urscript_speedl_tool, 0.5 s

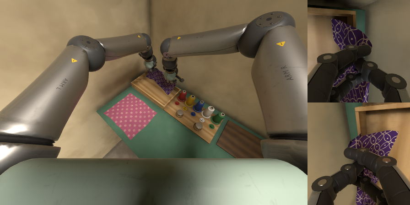R 131 516 543, 22 90 38, -63 43 -65, 0, tips 0 -1 143, 23 -11 142, 0 12 150, -23 -10 141. L -8 518 673, 16 88 45, 66 -44 61, 0, tips 0 2 143, 23 8 142, 0 -12 150, -23 8 142. Base. Head 0 56. Camera 1456, 0 83 56, 100 0 0

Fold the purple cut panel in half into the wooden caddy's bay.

speedl(in_tool([-0.003, -0.023, -0.028, 0.00, 0.00, 0.00]), a=5) # right
rq_move(255) # right
set_thumb([0.000, 0.000, 0.000]) # right
set_index([0.000, 0.000, 0.000]) # right
set_middle([0.000, 0.000, 0.000]) # right
set_ring([0.000, 0.000, 0.000]) # right
speedl(in_tool([0.006, 0.023, -0.028, 0.00, 0.00, 0.00]), a=5) # left
rq_move(254) # left
set_thumb([0.000, 0.000, 0.000]) # left
set_index([0.000, 0.000, 0.000]) # left
set_middle([0.000, 0.000, 0.000]) # left
set_ring([0.000, 0.000, 0.000]) # left
set_base([0.000, 0.000, 0.000])
set_head([0.00, 0.00])
